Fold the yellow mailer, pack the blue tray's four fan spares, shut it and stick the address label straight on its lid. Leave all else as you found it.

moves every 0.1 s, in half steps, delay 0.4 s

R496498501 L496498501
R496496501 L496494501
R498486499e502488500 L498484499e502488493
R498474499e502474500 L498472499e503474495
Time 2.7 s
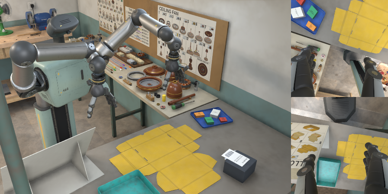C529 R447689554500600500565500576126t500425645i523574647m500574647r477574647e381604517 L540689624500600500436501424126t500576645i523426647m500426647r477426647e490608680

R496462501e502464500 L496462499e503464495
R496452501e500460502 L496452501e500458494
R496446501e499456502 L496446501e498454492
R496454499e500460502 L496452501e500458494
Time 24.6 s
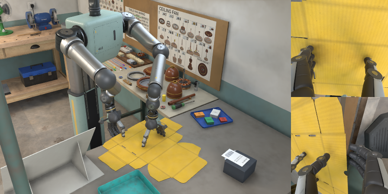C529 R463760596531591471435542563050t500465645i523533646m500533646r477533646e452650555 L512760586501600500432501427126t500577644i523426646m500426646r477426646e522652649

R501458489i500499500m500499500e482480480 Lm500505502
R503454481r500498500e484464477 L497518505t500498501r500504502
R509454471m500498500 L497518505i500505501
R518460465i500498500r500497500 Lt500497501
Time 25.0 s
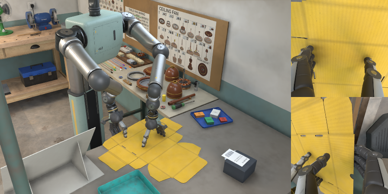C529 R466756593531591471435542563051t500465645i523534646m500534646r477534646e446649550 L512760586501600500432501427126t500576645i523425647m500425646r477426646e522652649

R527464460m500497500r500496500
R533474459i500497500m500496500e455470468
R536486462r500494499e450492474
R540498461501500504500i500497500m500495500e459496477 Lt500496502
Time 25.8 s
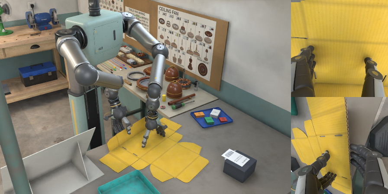C529 R474743579530591471435541563052t500465645i523534647m500534647r477535647e433637539 L512760586502600501433502426126t500577644i523427646m500426647r477427647e521652648

R514518488502500501500m500499500 Li500503501
Lt500494502
Rm500500501 Lt500494503m500505501r500502501
Rm500501501
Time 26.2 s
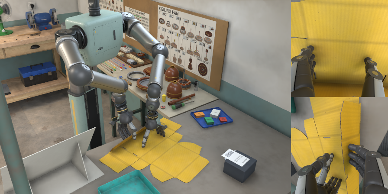C529 R481747573524594477432533565048t500465645i523531647m500531646r477533646e430636537 L512760586502600500433502426126t500577644i523426647m500426647r477426647e521652649

Li500503501
hold
Rm500502501 Lt500494502
Rr500497501 Lm500504502
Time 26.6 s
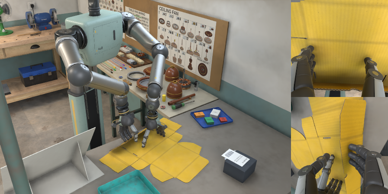C529 R481748572524595479432532566048t500465645i523532647m500531646r477532646e429636537 L511760586502600500433502426126t500577644i523426647m500426646r477426647e521652649

Rm500503501 Li500503501
Lm500504502r500503501
R503506497
Lt500494503
Rm500500499
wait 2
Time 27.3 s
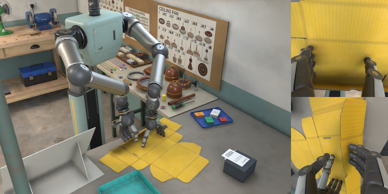C529 R482748572524595479432532566051t500465645i523532647m500534647r477533647e429636537 L511760586502600500433501426126t500576645i523426646m500426646r477426646e521652649

Rr500497500 Li500503502
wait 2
Lt500493502
hold
R500502500498502500500
R492490508501502504500 Lm500504502r500504502
R482480519504502507500r500498501 Li500504501
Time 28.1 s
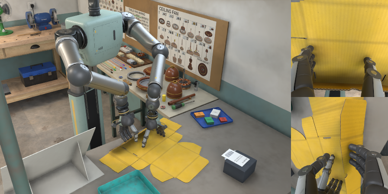C529 R482748572524595479432532566051t500465645i523532647m500533646r477533646e429636537 L511760586502600500433501426126t500576645i523426647m500426646r477426646e521652649

R474480527507500511500
R471490532509500512500
R470500535514500515500 Lt500494503
R471508532514500515500 Lm500505502
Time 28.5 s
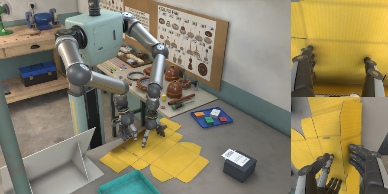C529 R479746574521596481431529567051t500465645i523532647m500533646r477533647e429635536 L511760586502600500433501426126t500575645i523425647m500426647r477425646e521652649

R472514530511500512500r500500499 Li500504501
R478516526506500509500r500501499
hold
R497502505
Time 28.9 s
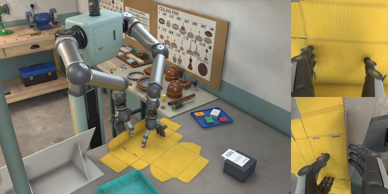C529 R473745580513599489429517568051t500465645i523532647m500533646r477532647e429634536 L511760586502600500433501426126t500576645i523426646m500426647r477426647e521652649

Rr500501500
hold
hold
hold
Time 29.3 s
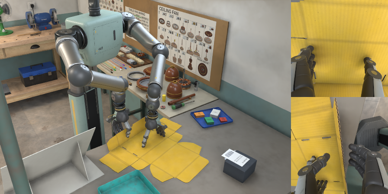C529 R469747584508599492428511569051t500465645i523532647m500533646r477532646e429637537 L511760586502600500433501426126t500576645i523426646m500426647r477426647e521652649

R502500501 Li500504502r500504501
Lm500504501
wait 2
R508500500502496500500t500502500i500497500m500498501r500498500 L506468507497496505500
R519502503502492501500t500505500i500495500m500496501r500495500 L515420509495490505500
R532500529503494503500i500495500m500496500e544498520 L539396515486488510500t500499500i500499500m500499500r500499500
R544498561503496505500t500505500i500494500m500495500r500495500 L559398530479486516500t500504498i500497499m500497499r500497499
R556498581504498507500t500505500i500494500m500495500r500495500 L581412541471486522500
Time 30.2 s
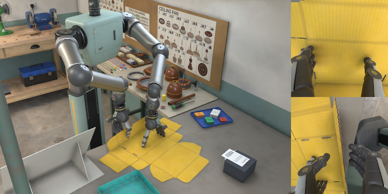C529 R470748584508599493428511568051t500465645i523532647m500533646r477533646e429637537 L511759586501600500433501426126t500575645i523427647m500427647r477427647e523650650

R561500586506500507500t500505500i500494500m500495500r500495500 L591430541465486525500
R555502577505500505500t500505500i500494500m500495500r500495500 L601446538463484526500t500502499
R545500563503500503500t500505500i500494500m500495500r500495500 L604458535459484525500
R530500544503500503500t500505500i500494500m500495500r500495500 L606462535457484525500
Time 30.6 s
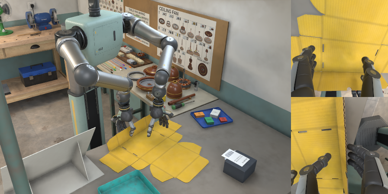C529 R478748592505600496425506566041t500470645i523526647m500529647r477527646e443638544 L521739589493599488441486420126t500573646i523428647m500427647r477427647e542641671

R517500525t500505500i500494500m500495500r500495500 L602464536461484524500
R507498511t500505500i500494500m500495500r500495500 L562476523475490515500
Rt500505500i500494500m500495500r500495500 L518492506
Rt500505500i500494500m500495500r500495500
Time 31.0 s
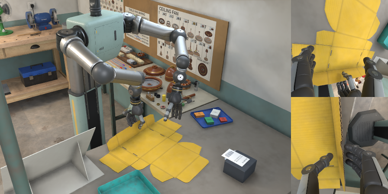C529 R489748608501600499425501566030t500475645i523520647m500523647r477522646e455641554 L543728597479588458457453423126t500575645i523427647m500426647r477426647e552643702

Rt500505500i500494500m500495500r500495500
R498500499t500505500i500494500m500495500r500495500
Rt500505500i500494500m500495500r500495500 L499498504
Rt500505500i500500499m500495500r500495500
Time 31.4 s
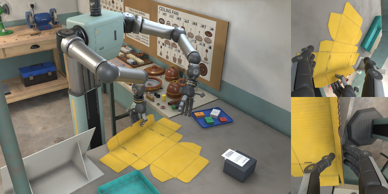C529 R491748610500600500425500566019t500481645i523513647m500517647r477516647e456641555 L554724601474579444466438429126t500575645i523427647m500426647r477426647e552644710

Rt500505500i500501499m500495500r500495500 L498498500
Rt500505500m500494500r500495500
Rt500505500m500494500r500496500
Rt500504498i500497499m500498499r500498499
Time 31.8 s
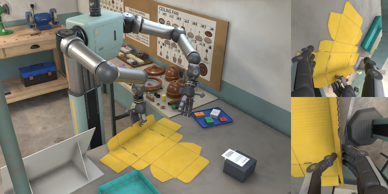C529 R491748610500600500425500566008t500486645i523507647m500512647r477510647e456641555 L554724601474579444466438429126t500575645i523427647m500426647r477426647e552644711

Rt500512494i500493498m500495497r500494497
Rt500519489i500489495m500491494r500489494
Rt500520488i500489495m500490494r500488494
R496498499t500520489i500489495m500489495r500488494 L496498499
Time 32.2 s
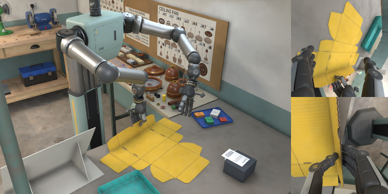C529 R491748610500600500425500566000t500489645i523508646m500507647r477507647e456641555 L554724601474579444466438429126t500575645i523427647m500426647r477426647e552644711

R494498500 L493498498
L493500498
R496500499
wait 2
R488496501500496500500 L508494500492492502500
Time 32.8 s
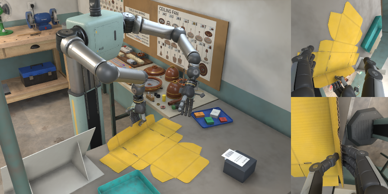C529 R490748609500600500425500566000t500491644i523507646m500507646r477506646e456641555 L554724601474579444466438429126t500575645i523427647m500426647r477426647e552644710

R475492500502488500500e491490490 L517492502485482506500
R464478497506484499500e477478475 L520492505481478507500
R461464493510482498500 L520490505481480505500
R463460491512482499500 L522492505481480505500
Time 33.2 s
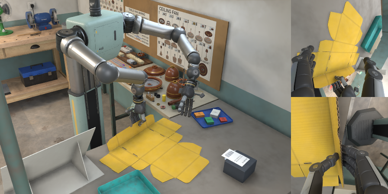C529 R489748609500600500424500565000t500491644i523507646m500507646r477506646e455641555 L555723600475577442468437429126t500575645i523427647m500426647r477426647e552645712

R470462489514486498500 L519494501481480505500
R482464488514492498500 L515506500479484507500
R493462487514496498500 L508516498477490506500
R497460486512498499500 L501528498474494504500
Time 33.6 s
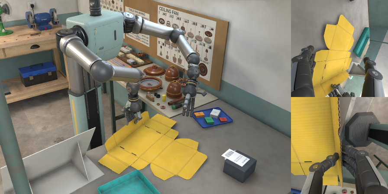C529 R482742608501600506416498554000t500491644i523507646m500506646r477506646e448636548 L560722601482567428482426435126t500575645i523427647m500426647r477426647e550649722

R497462486512500499500 L499530496474498504500
R498476492 L495520497482500503500
hold
hold
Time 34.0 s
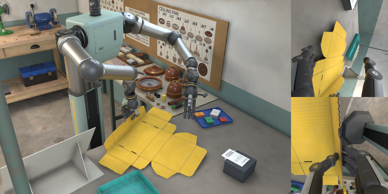C529 R480733606502599516414493551000t500491644i523507646m500506646r477506646e439631541 L563725601486554417491416447126t500575645i523427647m500426647r477426647e546656727

L499498502
hold
hold
hold
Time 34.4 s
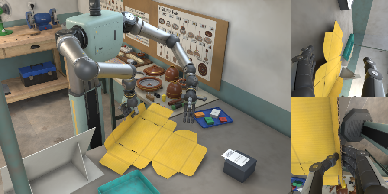C529 R480730605502598519414492551000t500491644i523507646m500506646r477506646e436630539 L562728600485547413492412454126t500575645i523427647m500426647r477426647e544660727

hold
L499498502
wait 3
L494524491486504503500
L490550484475506506500
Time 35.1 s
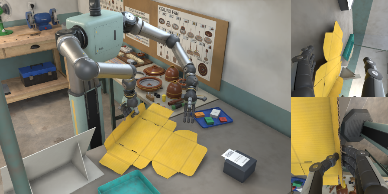C529 R480731605502598519414492551000t500491644i523507646m500506646r477506646e436630539 L563728601486547413492412454126t500575645i523427647m500426647r477426647e544660728

L488558486472504505500
L491548488474502504500
L481538476480500503500
L472524455486498502500
R496498501502500500500 L465512437490498502500
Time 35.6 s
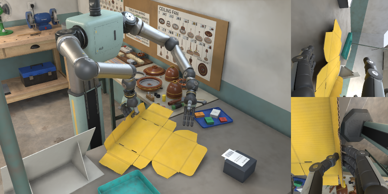C529 R480731605502598519414492551000t500491644i523507646m500506646r477506646e436630539 L561734598482536409493407465126t500575645i523427647m500426647r477426647e541669722

R496500501 L460504425494500501500
R499512502496500501500 L460498425498500500500
R500526506492500500500 L467496436
R500540515488500501500 L480496464498498500500
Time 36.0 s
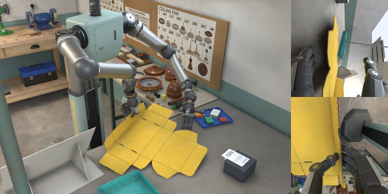C529 R480731605502598519414492551000t500491644i523507646m500506646r477506646e436630539 L558741593481524405495403477126t500575645i523427647m500426647r477426647e536676715

R501550518484500502500t500518490i500487494m500490496 L491498488496498501500
R501552518482500501500 L497498503496500501500
R500548516484498500500e549524539 L499496504496500501500
R499536511488498501500
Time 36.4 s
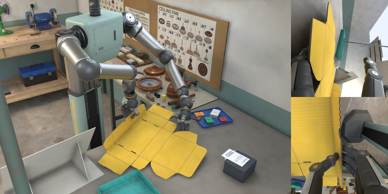C529 R480735605501599515414493551000t500491644i523508646m500506646r477505646e441633542 L550742576480520404495402480126t500575645i523426647m500426647r477426647e532681702

R498522507492500500500
R497510503 L498498500
hold
Ri500485493
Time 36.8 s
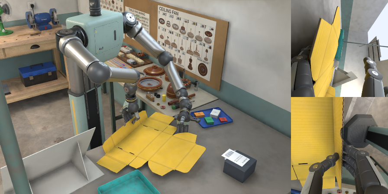C529 R480746609500600503414499551000t500491644i523508647m500507646r477505645e451639550 L550742575481518403496402483126t500575645i523426647m500426647r477426647e531682702

hold
R498500500500498500500t500514493i500488495m500492497r500493497
R499502502497498497500t500505498i500496499m500497499r500498499
R500506502496500491500t500499500i500501500m500501500r500501500
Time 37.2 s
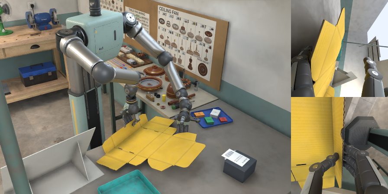C529 R480748609500600500414500552000t500491644i523508646m500507646r477505646e452640552 L550742575481517403497402483126t500575645i523426647m500426647r477426646e531682702

R500510502495500489500 Lm500499500
R500510502495500489500t500499500m500501500r500501500
R502512501493500489500t500499500i500500499
R502510501493500489500t500497500i500502500m500503500r500503500 Lm500501500
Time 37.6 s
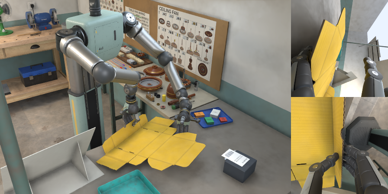C529 R481749609503600498414504552000t500490644i523509647m500507647r477506646e453641552 L550742575481517403497402483126t500575645i523426647m500426647r477426646e531682701

R502510501493500487500t500492500i500507500m500508500r500508500
R500510502493502487500t500486500i500511499m500511499r500512500
R499510502493502489500t500486501i500512500m500512500r500514501 Lr500500501
R500510502493500489500t500487501i500512500m500513500r500514501
